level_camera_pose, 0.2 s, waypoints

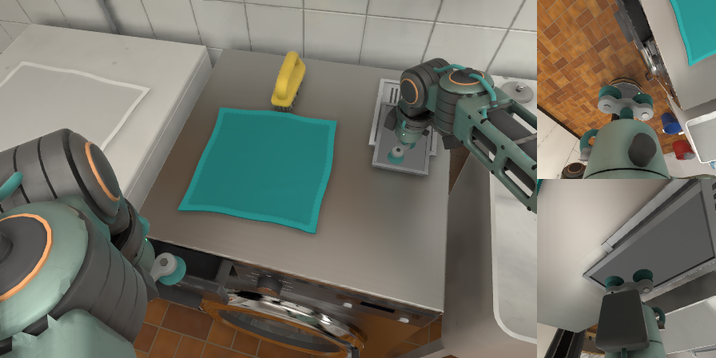R 230 640 463, 0 100 1, 65 -1 76, 40. L -159 386 121, 0 100 0, 88 0 48, 40. Camera 1499, -7 84 54, 100 8 0
R558660366500600501565499576040 L460596280500600500588500548040

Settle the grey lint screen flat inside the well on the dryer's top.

R558661366500600501566499575040
